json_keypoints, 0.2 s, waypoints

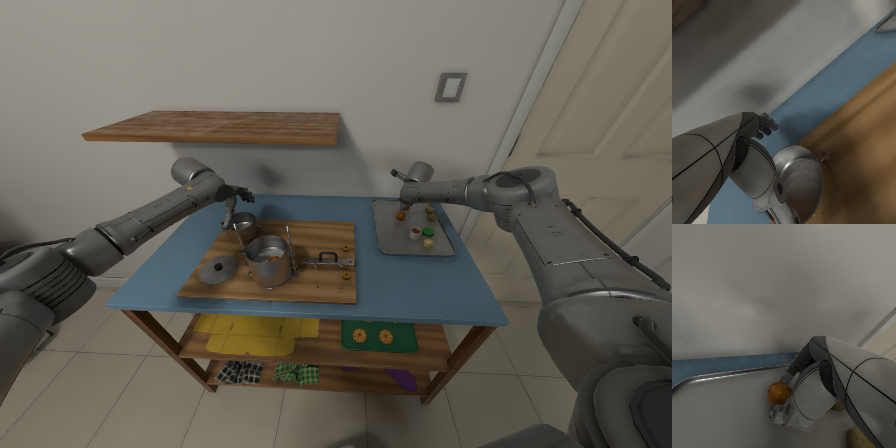R 854 -503 24, 20 14 -97, 57 -82 0, 18, tips 14 25 134, 17 70 136, 6 47 79, -11 43 70. L 842 152 87, 0 0 -100, -92 39 0, 104, tips 7 31 120, 25 -133 121, 7 -134 121, -11 -134 117. Base. Head -14 38. Camera 141 -22 551, 76 -19 -62, -24 -97 0
{"right": {"points": [830.1, -520.7, 140.2, 843.4, -487.9, 24.0, 865.2, -519.0, 23.9], "thumb": [14.3, 24.6, 134.4], "index": [16.5, 70.4, 135.8], "middle": [6.4, 47.0, 79.1], "ring": [-10.5, 43.2, 70.3]}, "left": {"points": [842.0, 152.0, 207.2, 784.7, 175.5, 87.2, 898.8, 127.7, 87.1], "thumb": [6.5, 31.2, 119.9], "index": [24.7, -133.4, 120.8], "middle": [6.6, -134.1, 120.9], "ring": [-11.0, -133.8, 117.0]}, "base": [0.0, 0.0, 0.000], "head": [-0.241, 0.662]}

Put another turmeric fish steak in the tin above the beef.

{"right": {"points": [830.1, -521.3, 143.4, 847.6, -494.6, 27.2, 860.8, -513.5, 27.1], "thumb": [15.3, 32.6, 133.4], "index": [17.5, 62.4, 133.8], "middle": [6.5, 47.0, 75.1], "ring": [-10.5, 43.2, 67.9]}, "left": {"points": [842.1, 152.0, 207.1, 784.7, 175.4, 87.1, 898.9, 127.6, 87.1], "thumb": [6.4, 31.3, 120.2], "index": [24.6, -133.1, 120.6], "middle": [6.6, -134.1, 120.8], "ring": [-11.4, -133.8, 116.9]}}
